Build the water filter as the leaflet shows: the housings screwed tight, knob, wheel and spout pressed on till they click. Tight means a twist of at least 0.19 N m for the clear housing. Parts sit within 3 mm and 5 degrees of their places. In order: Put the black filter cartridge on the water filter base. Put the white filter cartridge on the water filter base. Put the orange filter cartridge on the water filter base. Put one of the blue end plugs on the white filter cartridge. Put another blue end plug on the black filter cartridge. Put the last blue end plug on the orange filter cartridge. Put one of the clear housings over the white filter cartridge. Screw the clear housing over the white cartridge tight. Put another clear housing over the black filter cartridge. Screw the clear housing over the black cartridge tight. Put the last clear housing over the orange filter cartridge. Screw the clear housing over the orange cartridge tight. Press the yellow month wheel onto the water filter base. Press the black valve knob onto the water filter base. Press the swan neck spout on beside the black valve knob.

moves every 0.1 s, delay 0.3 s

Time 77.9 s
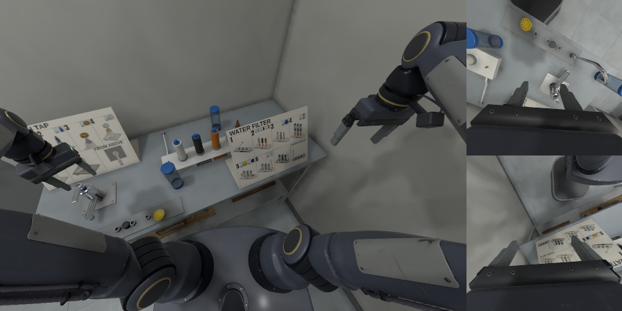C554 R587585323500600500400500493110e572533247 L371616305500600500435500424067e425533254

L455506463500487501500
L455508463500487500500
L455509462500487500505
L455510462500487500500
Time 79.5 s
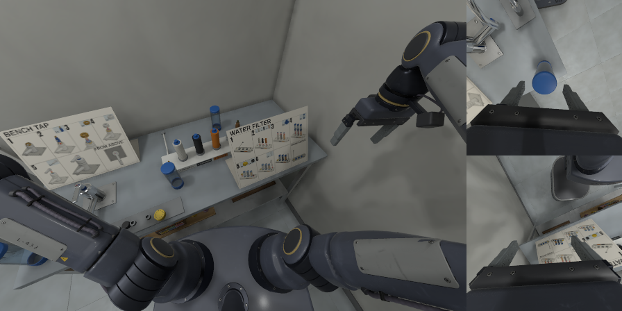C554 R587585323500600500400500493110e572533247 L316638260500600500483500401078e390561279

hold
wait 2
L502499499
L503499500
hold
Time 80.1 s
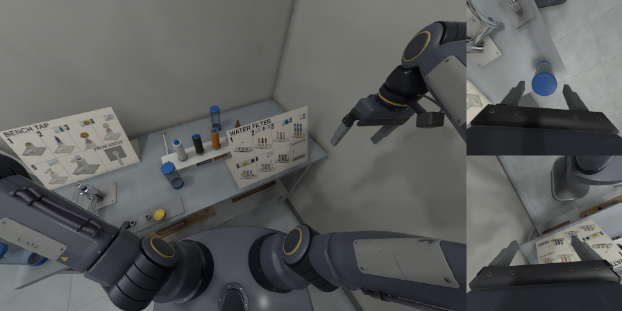C554 R587585323500600500400500493110e572533247 L316638260500600500483500401078e390562279

hold
L501499499
hold
L501501499
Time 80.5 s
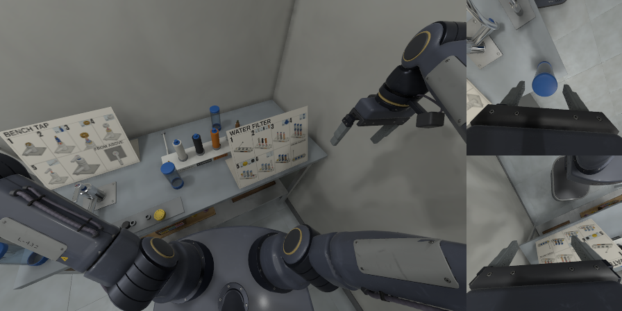C554 R587585323500600500400500493110e572533247 L317638260500600500483500401078e391561279

L499512499
L497526498
L497538498
L499541499
L501534499500500500500
L501521499500500500474
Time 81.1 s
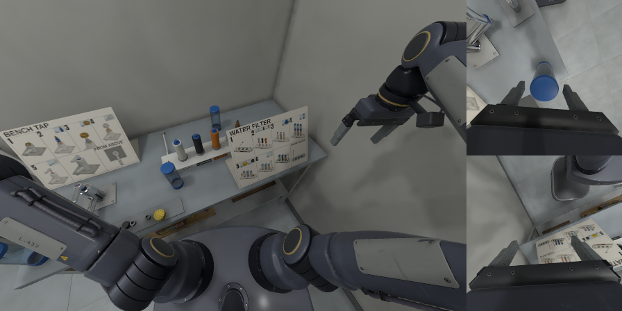C554 R587585323500600500400500493110e572533247 L316648260500600500483500401078e388565280

L501510499
L501504500
hold
hold
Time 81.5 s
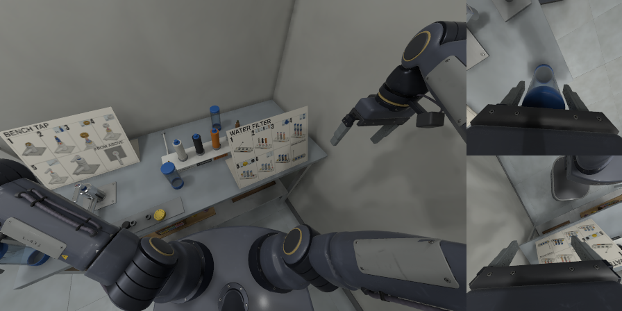C554 R587585323500600500400500493110e572533247 L316658260500600500483500401073e385570281

hold
hold
L501498499500500500495
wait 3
L500499499
hold
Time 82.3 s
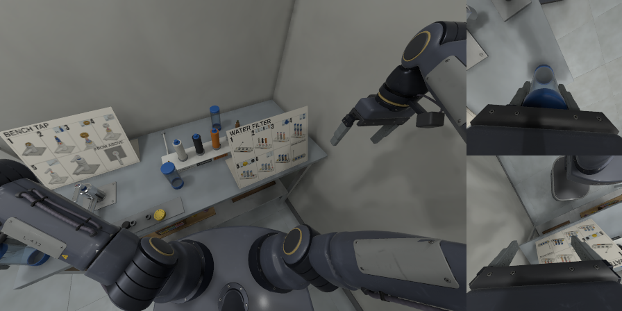C554 R587585323500600500400500493110e572533247 L316659260500600500483500401057e385570281

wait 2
R500502490 L502483500
R498504481 L503467501e510487500
R497506472 L506454507
R497506470 L512451516
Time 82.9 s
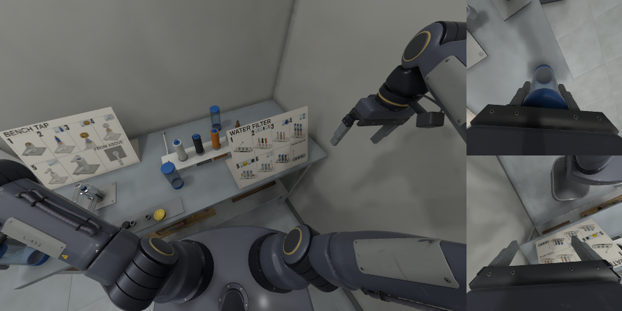C554 R587585322500600500400500493110e571533246 L316657260500600500483500401057e385569280

R497505475 L520454526
R498504483 L526459535
R500502492 L528464539
L528466540e532477506
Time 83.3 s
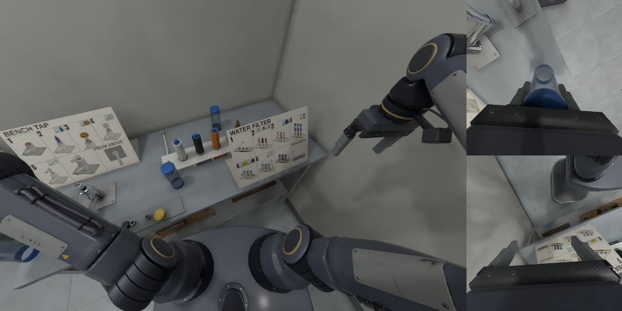C554 R585587313500600500400500493110e565534236 L318640265500600500483500401057e394559281

L528467540e531480505
R501500499 L529467541
L529468541
L530469542
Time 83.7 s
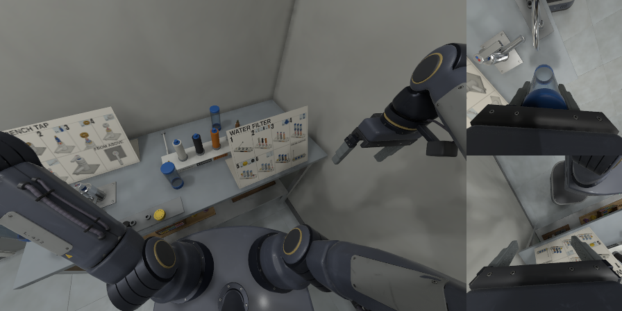C554 R585588310500600500400500493110e564534234 L331625282500600500483500401057e407549283

L530473543
L531475544
L531478545e521496508
L532479546e521498511
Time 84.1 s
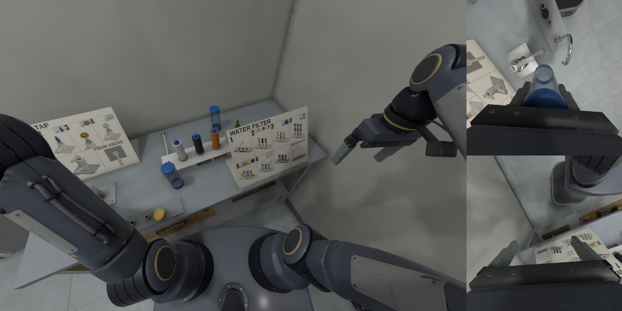C554 R585588310500600500400500493110e564534234 L341614297500600500483500401057e418543283

L532483546
L533485548
L533487548
L532489546
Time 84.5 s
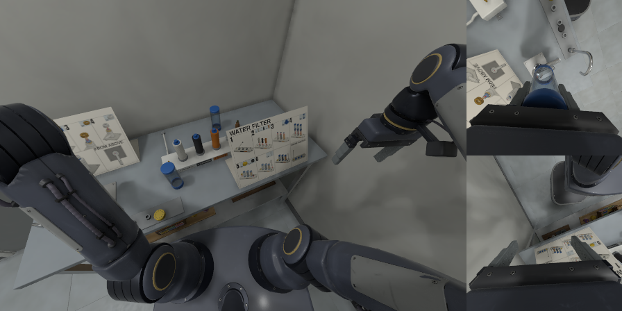C554 R585588310500600500400500493110e564534234 L355604318500600500483500401057e426542286

L530499542
L527509538
L516518522
L506519508
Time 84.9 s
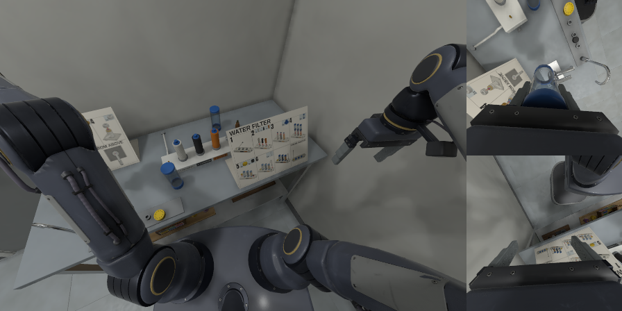C554 R585588310500600500400500493110e564534234 L366600336500600500483500401057e432544293

L500513499e504502504
hold
L500500498
hold
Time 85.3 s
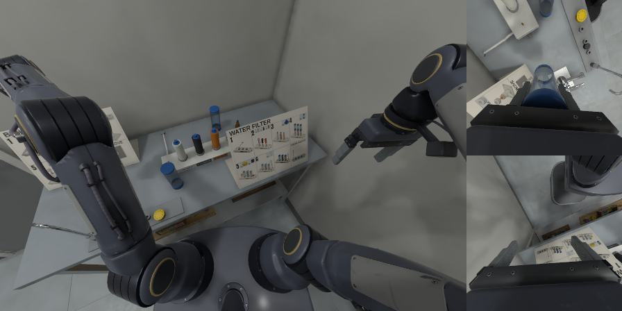C554 R585588309500600500400500493110e564534234 L372608344500600500483500401057e434546297

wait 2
R501499498
hold
R501499498 L500499498
hold
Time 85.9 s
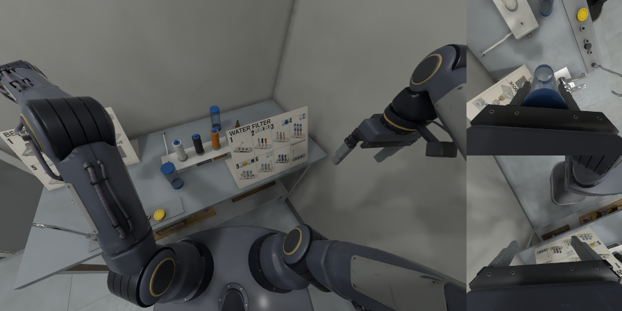C554 R585589309500600500400500493110e564534234 L372608344500600500483500401057e434546297

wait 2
B501497500
B505488500
B509474500
R504501500 B514460500
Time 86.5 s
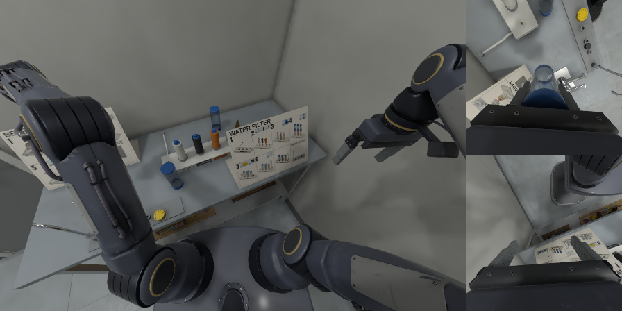C554 R585588309500600500400500493110e564534234 L372609343500600500483500401057e435546297

B518450500
L502498500500500501500 B521443500
B522439500
L500499499 B522440500
